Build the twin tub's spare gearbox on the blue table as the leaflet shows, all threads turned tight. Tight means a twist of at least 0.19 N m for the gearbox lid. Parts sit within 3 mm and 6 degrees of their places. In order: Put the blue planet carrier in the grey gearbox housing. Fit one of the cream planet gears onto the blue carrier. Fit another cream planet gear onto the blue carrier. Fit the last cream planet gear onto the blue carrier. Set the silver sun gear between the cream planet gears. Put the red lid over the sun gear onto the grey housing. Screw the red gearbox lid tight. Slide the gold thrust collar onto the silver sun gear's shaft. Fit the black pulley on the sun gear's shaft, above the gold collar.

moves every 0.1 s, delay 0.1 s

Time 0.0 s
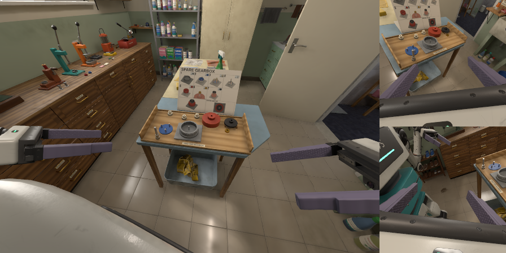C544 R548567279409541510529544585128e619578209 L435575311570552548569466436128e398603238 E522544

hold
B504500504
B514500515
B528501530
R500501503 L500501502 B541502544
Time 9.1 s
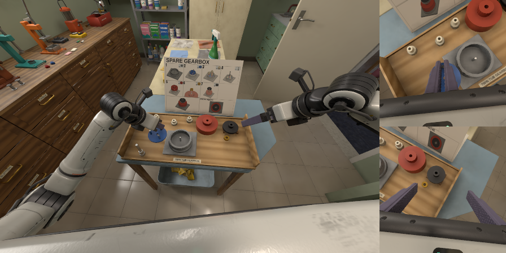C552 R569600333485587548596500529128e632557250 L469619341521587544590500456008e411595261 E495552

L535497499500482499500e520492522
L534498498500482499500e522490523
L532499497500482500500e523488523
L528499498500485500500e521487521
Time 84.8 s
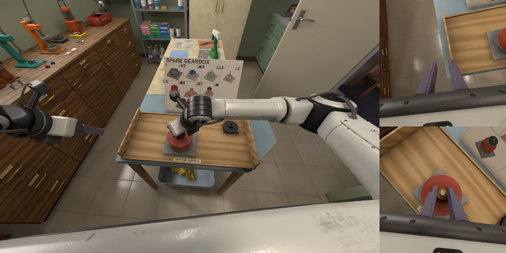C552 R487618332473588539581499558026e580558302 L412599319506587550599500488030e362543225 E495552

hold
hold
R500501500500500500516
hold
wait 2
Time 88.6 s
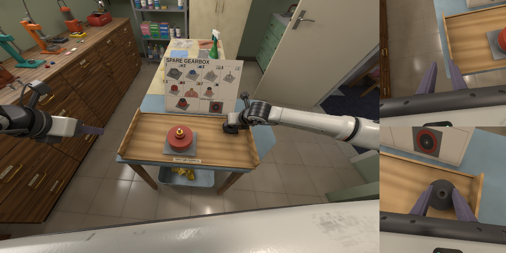C552 R555635356498586551600500503050e616558279 L412599319506587550599500488030e362543225 E495552

R500500500500500500460
R500500500500500500460
R500500500500500500460
hold
R500500500500500500460
hold
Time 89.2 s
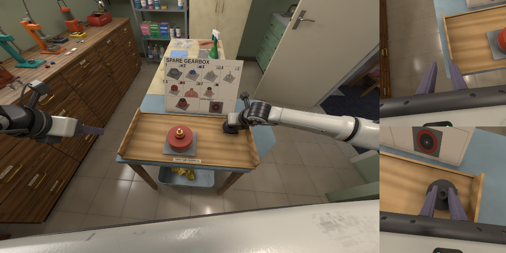C552 R555635356498586551600500503027e616558279 L412599319506587550599500488030e362543225 E495552

R500498500
R500489500500499500500
R500477500500498500500
R499464499500495500500
R497454499500492500500
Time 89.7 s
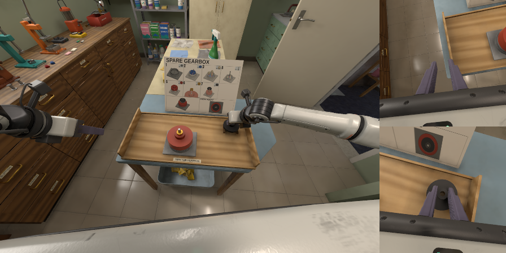C552 R555628355497586551600500505027e618554278 L412599319506587550599500488030e362543225 E495552

R491452497500490499500
R481455494500489500500e501481504
R468467490500489500500
R457481486500490500500
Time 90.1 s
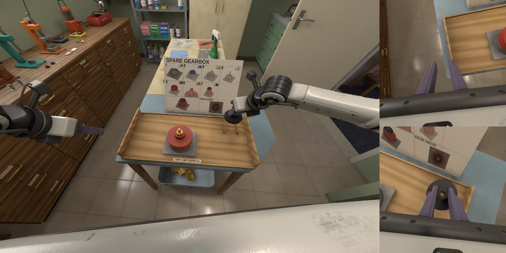C552 R549608354490586550598500521027e618547280 L412599319506587550599500488030e362543225 E495552

R450491484500490500500
R449496483500490500500
R449498482500491500500
R449498482500491501500e471503522
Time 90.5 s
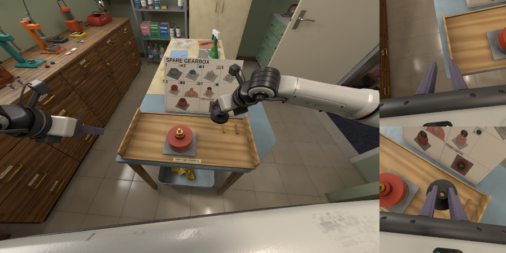C552 R527604346483586548594499535027e608549290 L412599319506587550599500488030e362543225 E495552

R449498482500490501500e469502521
R449497483500490501500e465500521
R450497483500491500500
R452497483500491500500
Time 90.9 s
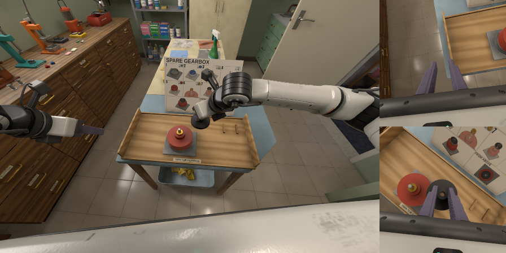C552 R504603339476586545588500548027e593549299 L412599319506587550599500488030e362543225 E495552

R458498485500492501500
R468499489500494501500
R481505494
R492509497500499500500
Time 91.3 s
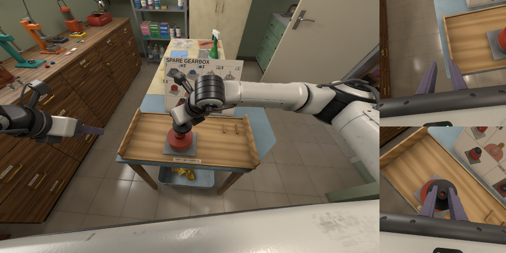C552 R488603333471586542582500557027e582551303 L412599319506587550599500488030e363543225 E495552

R498507499
hold
hold
hold
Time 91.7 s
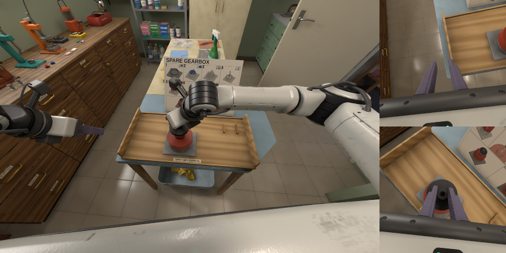C552 R487605332471586542582500557027e582552303 L412599319506587550599500488030e362543225 E495552

R500500500
R500501500
R500503500
R500504500
R500504500
R500505500
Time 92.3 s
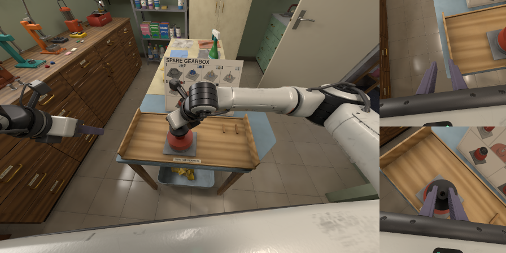C552 R487607332471586542582500557027e582552303 L412599319506587550599500488030e362543225 E495552

R500505500
R500505500
R500505500
R500505500
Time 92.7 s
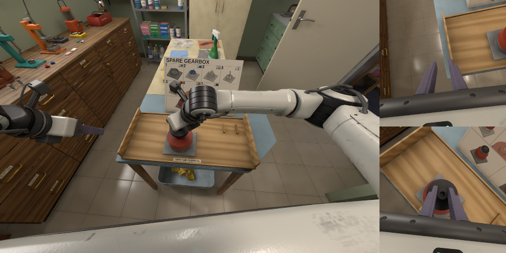C552 R487609332471586542582500557027e582554303 L412599319506587550599500488030e362543225 E495552

R500504500
R500504500
R500505500
R500505500
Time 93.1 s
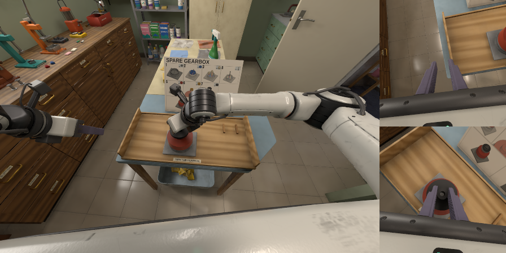C552 R487611332471586542582500557027e582555302 L412599319506587550599500488030e362543225 E495552

R500504500
hold
hold
R501501500500500500515
hold
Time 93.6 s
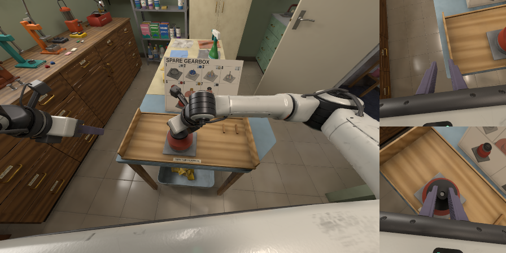C552 R487612333471586542582500557027e582555302 L412599319506587550599500488030e362543225 E495552

hold
hold
hold
hold
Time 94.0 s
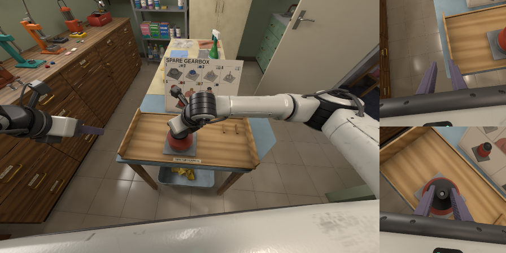C552 R487612332471586542582500557042e582555302 L412599319506587550599500488030e362543225 E495552

R500494500
R500484500
R510480500500501500500
R526484500500503500500
